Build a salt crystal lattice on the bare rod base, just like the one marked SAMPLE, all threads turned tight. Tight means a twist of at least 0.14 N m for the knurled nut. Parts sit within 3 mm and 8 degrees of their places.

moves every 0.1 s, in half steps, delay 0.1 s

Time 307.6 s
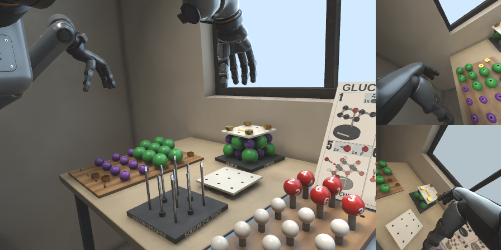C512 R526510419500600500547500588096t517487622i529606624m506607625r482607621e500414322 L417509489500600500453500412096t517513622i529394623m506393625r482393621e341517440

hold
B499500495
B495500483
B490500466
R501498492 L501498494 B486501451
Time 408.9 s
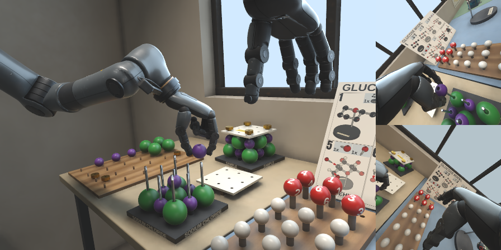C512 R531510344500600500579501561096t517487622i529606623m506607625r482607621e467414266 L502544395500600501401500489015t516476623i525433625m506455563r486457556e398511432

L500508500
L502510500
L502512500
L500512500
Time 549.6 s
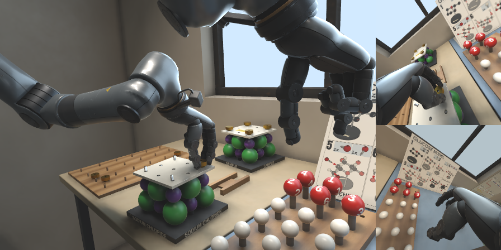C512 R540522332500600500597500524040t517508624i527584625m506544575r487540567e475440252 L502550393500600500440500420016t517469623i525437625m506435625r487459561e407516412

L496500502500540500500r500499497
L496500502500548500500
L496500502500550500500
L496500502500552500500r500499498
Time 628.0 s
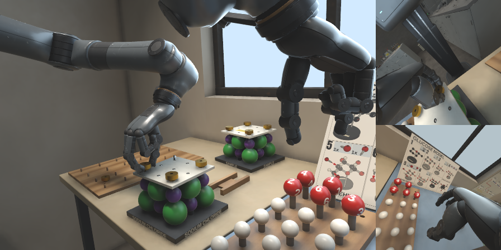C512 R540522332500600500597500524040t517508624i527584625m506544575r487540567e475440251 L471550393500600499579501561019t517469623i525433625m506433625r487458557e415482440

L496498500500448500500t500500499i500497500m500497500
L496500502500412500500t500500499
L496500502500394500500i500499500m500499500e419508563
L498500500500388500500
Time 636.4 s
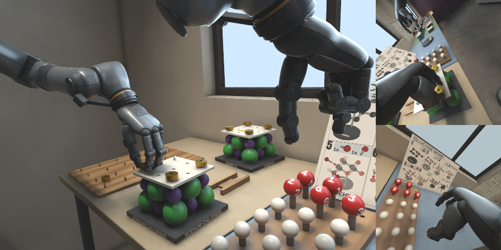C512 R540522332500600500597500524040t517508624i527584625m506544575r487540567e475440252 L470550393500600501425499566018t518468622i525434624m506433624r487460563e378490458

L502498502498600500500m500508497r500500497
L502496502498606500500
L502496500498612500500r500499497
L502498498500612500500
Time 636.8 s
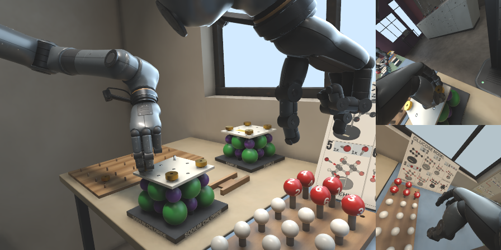C512 R540522332500600500597500524040t517508624i527584625m506544575r487540567e475440251 L470550394501600500490500599017t517468623i525434624m506433624r487460559e393483455

L500498498500612500500
L500496498500610502500t500489497i500505499m500506498e585486436
L500496498500590502500t500496499i500501499m500502499
L498498498502560500500t501500500i500499500m500499500r500500501
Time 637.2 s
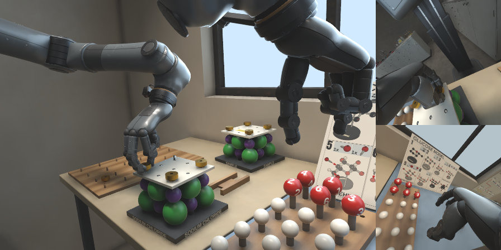C512 R540522332500600500597500524040t517508624i527584625m506544575r487540567e475440252 L471550394500600499566501575018t517469623i525435624m506434624r487459557e411483443

L496498500502512500500t500501500i500498500m500498500
L496498500502466500500t500501499i500498500m500498500
L498498500500426500500t500501499i500497500m500497500e456504542
L498500500500400500500i500499500m500499500
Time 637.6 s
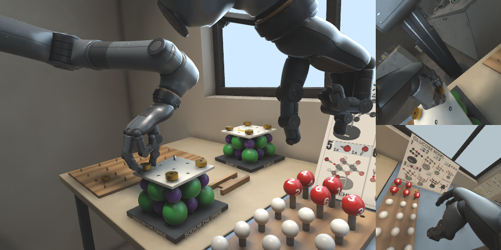C512 R540522332500600500597500524040t517508624i527584625m506544575r487540567e475440251 L471549393500600500575500566022t517471623i525433624m506432624r487459558e414482441

L498500500498388500500
L496500500498386500500t500501500m500501500e409502558
L496500500500388500500
L498500500500392500500t500502501r500501503
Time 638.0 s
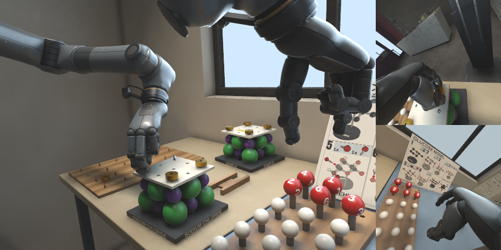C512 R540522332500600500597500524040t517508624i527584625m506544575r487540567e475440252 L470550394500600500507500600024t517472623i525431624m506431624r487459558e397483453

L500500498498396498500e420522523
L500500496498402498500t500502501i500499500r500501505e424550507
L497500494500402498500t500496500m500504500r500500507
L498498496500400498500
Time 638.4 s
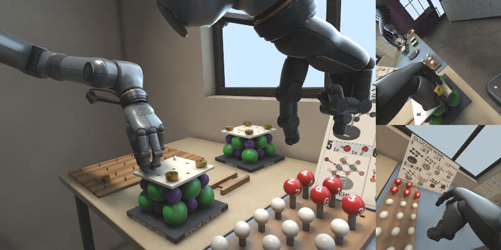C512 R540522332500600500597500524040t517508624i527584625m506544575r487540567e475440251 L470550393499600501436499577026t517474623i526431624m506431624r487460561e381487458

L500498496500406498500m500505500r500500503
L502498496500422498500t499500500i500501500m500501500
L502500498502446498500t501494498i500504499m500503498r500500498
L502500498502474498500t502486496i499507499m500506497r500500497
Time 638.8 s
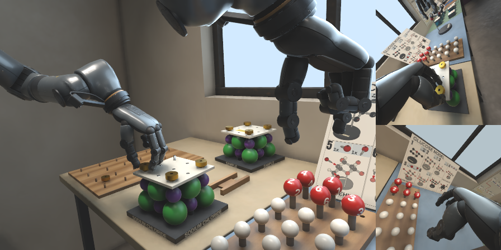C512 R540522332500600500597500524040t517508624i527584625m506544575r487540567e475440251 L470549393500600500402500521023t517471624i526430625m506434625r487460567e373502452

Lt502483495i499508498m500508497r500500497
Lr500500497
Lt502484495m500508497r500500497
L502500500500510500500t502489497i500503499m500505498r500500497
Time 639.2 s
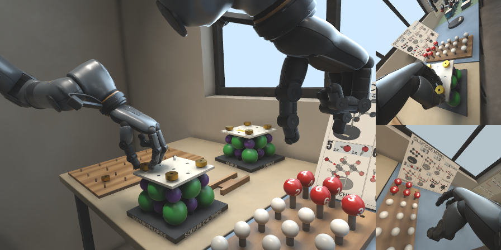C512 R540522332500600500597500524040t517508624i527584625m506544575r487540567e475440252 L470549393500600500400500510018t517469623i525434624m506435624r487460563e373506450

L500500500500532500500r500500497
L500500500500558500500t502486496i500504499m500506498r500500497
L500500500500582500500t501489497m500505499
L500500500498596500500t501488496m500506498r500499498
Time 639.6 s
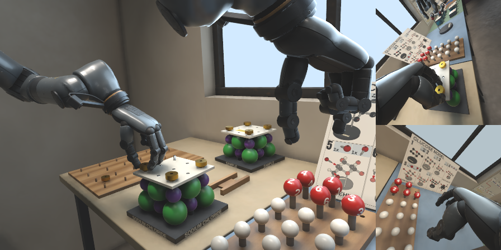C512 R540522332500600500597500524040t517508624i527584625m506544575r487540567e475440252 L470550393500600501405500532018t517469623i525433624m506435624r487460559e374500453

L500500502498596500500t501486496i500505499m500507498
L500500502500594500500t501484495i499507499m500508497r500499499e559446505
L500500500500596500500r500499499
L500500498498604502500r500499499
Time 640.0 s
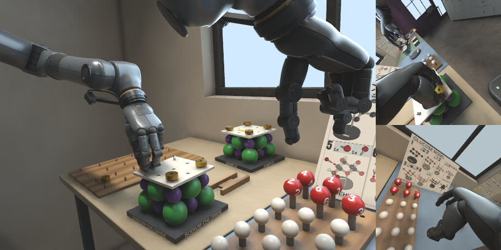C512 R540522332500600500597500524040t517508624i527584625m506544575r487540567e475440251 L470550393501600501449500586018t517468623i525433624m506434624r487459557e384484459

L500500498498608502500r500499499
L500500498500612502500
L500500498500612500500
L498500498500614502500t502486496i500506498e589488434
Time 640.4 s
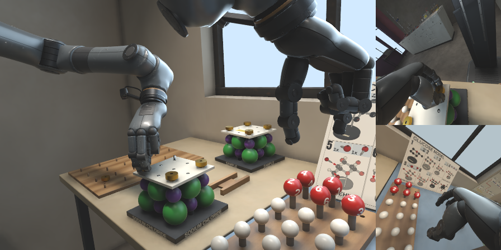C512 R540522332500600500597500524040t517508624i527584625m506544575r487540567e475440251 L471550393501600499524500597018t517468623i525434624m506434624r486457556e401483451

L498500498502598502500t501494498i500503499m500503499
L498500498502572502500t500500499i500499500m500499500
L496500498502528502500t500501500i500499500
L496500500502480500500t499501500i500498500m500498500
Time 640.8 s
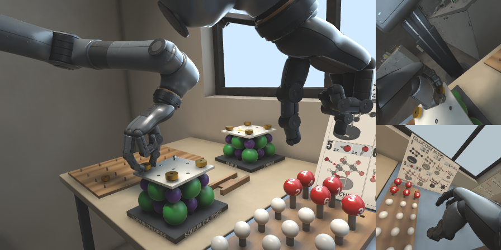C512 R540522332500600500597500524040t517508624i527584625m506544575r487540567e475440252 L471550393500600498581501559020t517470623i525433624m506434624r486457556e416481439

L496500500502436500500t499501500i500497500m500497500e457506540
L496500502502406502500m500498500
L496500502500390502500i500500501
L496500502500388500500t501500500i500501500e409504560
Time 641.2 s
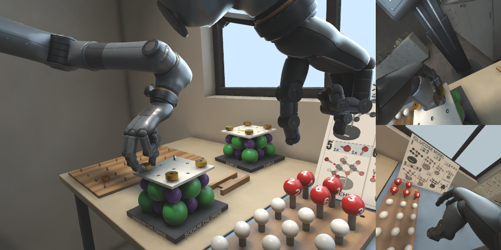C512 R540522332500600500597500524040t517508624i527584625m506544575r487540567e475440251 L471550393500600500553500585025t516472623i526430624m506431624r486457556e408483446

L496500500500388500500
L498502500500390500500t501501500r500501502
L498502498500394500500t500502500r500501504
L498500496498402498500r500501505e425536513
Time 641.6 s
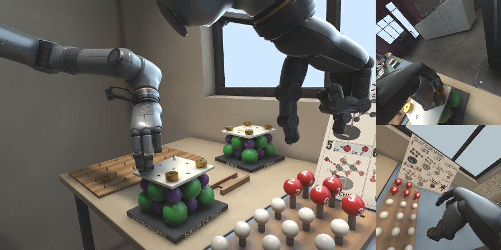C512 R540522332500600500597500524040t517508624i527584625m506544575r487540567e475440252 L470550393500600501474499596025t517473623i525431624m506431624r486458557e390483457

L498500496498406498500t500498500i500503500m500503500r500501509
L498502496500404498500t500496500i500504500m500504500r500501507e440582477
L500500496502402498500m500504500
L500500498502414498500t500497500i500498500m500504500
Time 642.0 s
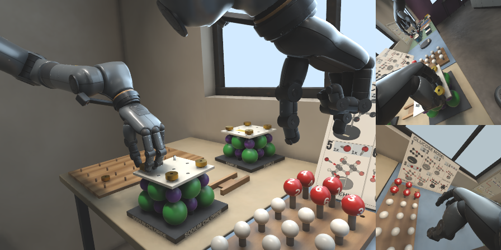C512 R540522332500600500597500524040t517508624i527584625m506544575r487540567e475440252 L470550393499600500417500555022t517472623i525433624m506434624r487460566e377493457

L502498500502440498500t501496499i500501500m500503499r500500499
L502500502502486498500t501489497i500505499m500506497r500500497
L500500502500534500500t502484495i499509498m500509496
L498500504500572500500m500508497r500500497
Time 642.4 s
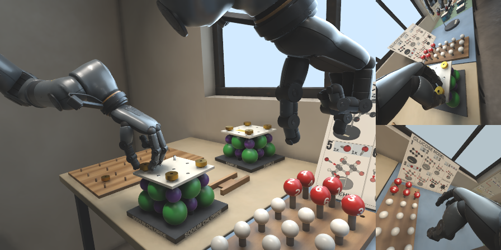C512 R540522332500600500597500524040t517508624i527584625m506544575r487540567e475440252 L470550392500600500402500518019t517471623i525435624m506435625r487460566e373504450

L500500504500592500500t501484495i499507498m500509497r500500497
L500500504500596500500r500500497
L503500506500594500500r500500497
L503500506500596500500r500500497
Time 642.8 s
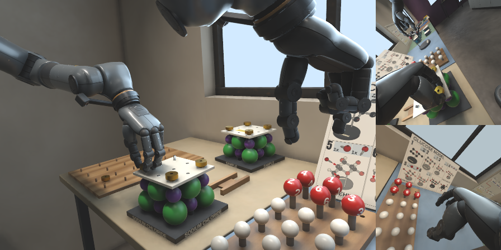C512 R540522332500600500597500524040t517508624i527584625m506544575r487540567e475440252 L470550393500600500429500571017t518469623i525436624m506435624r487459562e380488458

L502498504500602500500
L504498502498608500500t500485496r500499498
L504498502498612500500
L504498500500612500500
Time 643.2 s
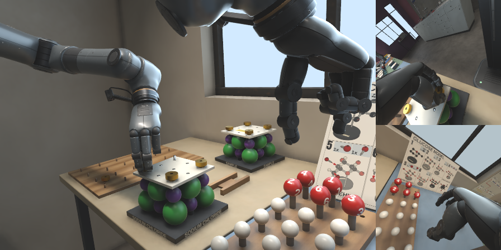C512 R540522332500600500597500524040t517508624i527584625m506544575r487540567e475440252 L470550393500600500496500600017t518469623i525436624m506435624r487459559e395483455

L504498498500614500500r500499498
L502498498500606500500t500491498i500504499m500506498r500499499e583488436
L502498498500584502500t500498500i500501500m500501500r500500501
L502498498502548502500t500501500i500499500m500499500r500501501
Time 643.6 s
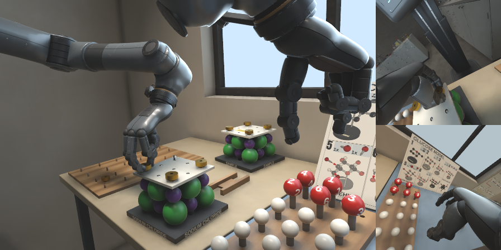C512 R540522332500600500597500524040t517508624i527584625m506544575r487540567e475440252 L471550393501600499569500572017t518469623i525436624m506435625r487458557e412482443

L500498498502498500500i500498500m500498500
L498500498500454500500t499502500i500498500m500498500
L498500500500418500500i500498500m500497500e446508549
L498500500500396500500t500502500i500498500
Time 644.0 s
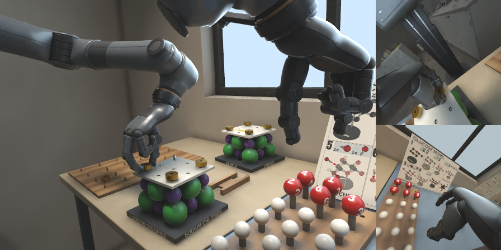C512 R540522332500600500597500524040t517508624i527584625m506544575r487540567e475440251 L471550393500600499572500569022t518472624i525433624m506433625r487459558e413482442

L496500502500388500500
L496500500500388500500e411498556
L496500500500394500500t500501500r500500502
L498500500498398500500t499501500r500501505
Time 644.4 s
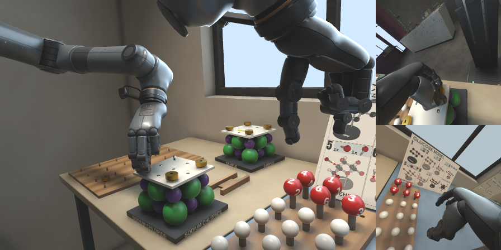C512 R540522332500600500597500524040t517508624i527584625m506544575r487540567e475440251 L471550393500600501501499600026t518474624i525432624m506431625r487459558e396483454

L498500498498402498500r500501506e423524519
L498500496500406498500t499499500m500502500r500501507e428552502
L498502496500406500500t499495500i500504500m500506500
L500500496500402498500
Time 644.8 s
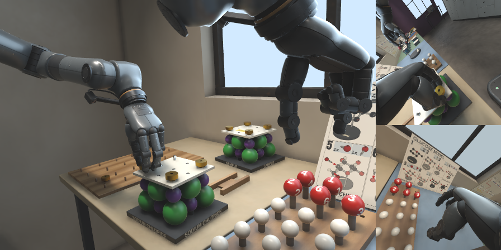C512 R540522332500600500597500524040t517508624i527584625m506544575r487540567e475440252 L470550393499600500434499575026t517474624i525431624m506431625r487460564e381487458

L500500496502408498500t500496500i500504500m500501500
L500500498502424498500t501497499i500501500m500502499
L502500500502450498500t502490497i500504499m500506497r500500498
L500500500502478498500t502483495i499507498m500509496r500500497
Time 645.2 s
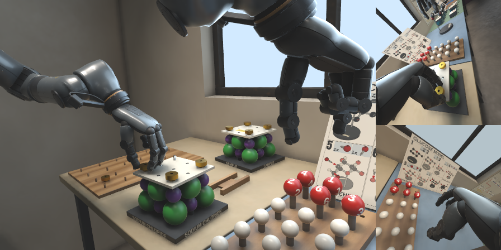C512 R540522332500600500597500524040t517508624i527584625m506544575r487540567e475440252 L470549392500600499402500519021t516471624i525434625m506434625r487460567e373503451

L500500500m500509496
Lt502483495i499509498m500509497r500500497
Lr500500497
L500500502500512500500t503483495m500509497r500500497
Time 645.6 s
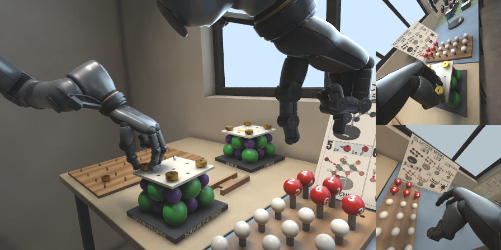C512 R540522332500600500597500524040t517508624i527584625m506544575r487540567e475440252 L470550392501600500400501510018t516470623i525435625m506435624r487460564e373505450

L500500502500534500500r500500497
L500500502500560500500
L500502502500584502500r500499497
L500502502500596502500
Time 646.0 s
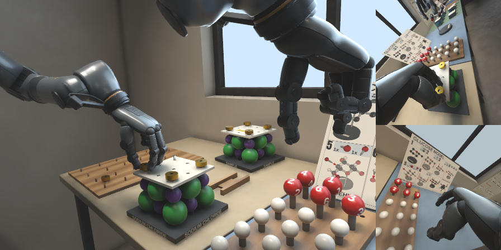C512 R540522332500600500597500524040t517508624i527584625m506544575r487540567e475440252 L470550393501600500406501534017t518470623i525435625m506436624r487460560e374499454

L500500504500596500500
L500500504500594500500t500483494r500499499e559446505
L500500504500598500500
L500500502498604500500t499485495r500499499
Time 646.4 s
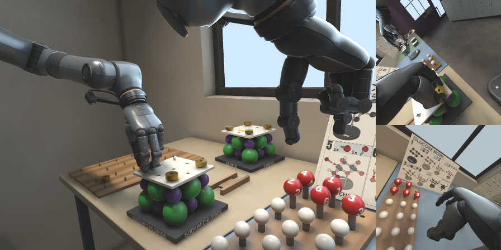C512 R540522332500600500597500524040t517508624i527584625m506544575r487540567e475440251 L470550393501600501450499587017t519469623i525435625m506436624r487459558e385483459

L502500502498610500500
L502500500500612502500
L502500500500612502500
L500500500500612502500t500486496i499508497m500507497r500499500e587490434
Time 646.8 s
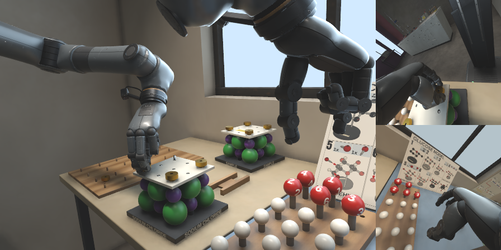C512 R540522332500600500597500524040t517508624i527584625m506544575r487540567e475440251 L470550393501600499527500596017t518469623i525435625m506436625r487458557e402483451

L500500500502596500500t500494499i500503499m500503499
L500500500502568500500t501500500i500499500m500499500r500501500
L498498500502522502500t500501500i500499500m500499500r500501500
L498500500502474502500t500501500i500498500m500498500
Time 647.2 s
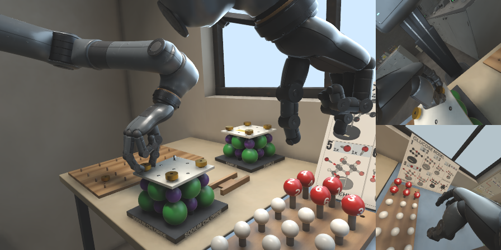C512 R540522332500600500597500524040t517508624i527584625m506544575r487540567e475440252 L471550393500600499581500558019t518470623i525434625m506435625r486457557e415481440

L498500502500432500500t499502500i500498500m500498500e459504540
L496500502500404500500t500503500i500497500m500497500
L496500500500390500500t500503499
L496500500500386500500t500501500e411502560
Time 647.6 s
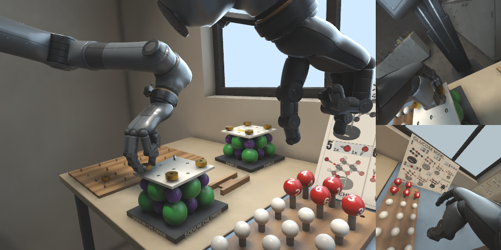C512 R540522332500600500597500524040t517508624i527584625m506544575r487540567e475440252 L471550393500600500551500586024t518473624i526431625m506432625r487458557e408482446

L496500500498390500500t499501500m500499500r500501504
L498500500498396500500r500501505
L498502498500400500500t499501500i500501500r500500507e426504529
L498502496500404500500r500500506e427536513
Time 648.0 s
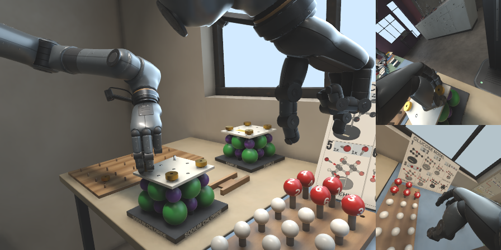C512 R540522332500600500597500524040t517508624i527584625m506544575r487540567e475440252 L470550394500600501473499596028t517475623i526430625m506431625r487459560e390482457

L497500494500406498500t500497500m500505500r500501505
L498500496500404498500t500496500m500506500
L500498496500402498500t500496500m500506500
L500498496500414496500t500497500m500501499
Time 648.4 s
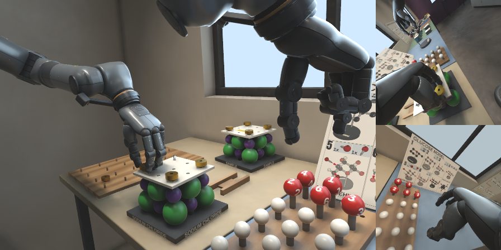C512 R540522332500600500597500524040t517508624i527584625m506544575r487540567e475440251 L470550393499600500417499555024t517473623i526431625m506434625r487460566e377492457

L500500498502440498500t500501500i500501500m500503499
L500500500502488498500t501495499i500505499m500505498r500500499
L500500500500534500500t501488496i499508498m500508497r500500497
L498502502500570500500t502483495i499509498m500510496
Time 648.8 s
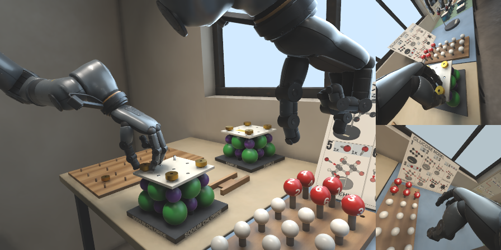C512 R540522332500600500597500524040t517508624i527584625m506544575r487540567e475440251 L470550393500600500402500518021t517472623i525432625m506435625r487460566e374503452

L498502502500592500500t501485495i500507498r500500497
L500500502500598500500r500500497e551414528
L500500504500594500500r500500497
L500500504500594500500r500500497
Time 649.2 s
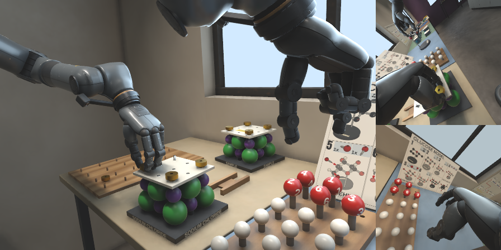C512 R540522332500600500597500524040t517508624i527584625m506544575r487540567e475440252 L470550393500600501430500571017t518469623i525434624m506436624r487460563e380487458

L500498502500602500500
L500498500498606502500t499487496r500499497
L500498500498610502500
L500498500500614502500
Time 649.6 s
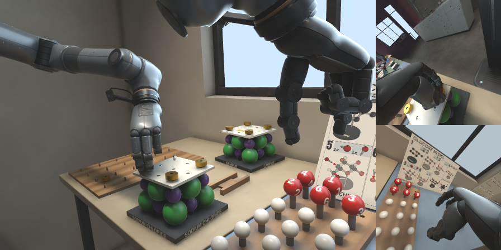C512 R540522332500600500597500524040t517508624i527584625m506544575r487540567e475440251 L471550393501600500496500600017t518469622i525434624m506436624r487460559e395482455

L500498500502614500500r500499499
L498498500502604500500t500492498i500504499m500506498e575486441
L498498500502582502500t500499500i500501500m500501500r500500501
L498498500502548502500t501500500i500499500m500499500r500501501
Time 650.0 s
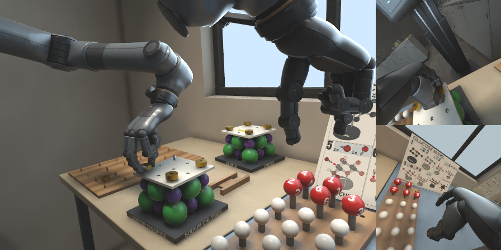C512 R540522332500600500597500524040t517508624i527584625m506544575r487540567e475440251 L471550393501600499570500572018t517469623i525434624m506436625r487458557e412482443

L498498502500496500500t501501500i500498500m500498500
L498500502500450500500t500501500i500497500m500498500
L496500502500416500500m500498500e444506551
L496500500500396500500t500501499
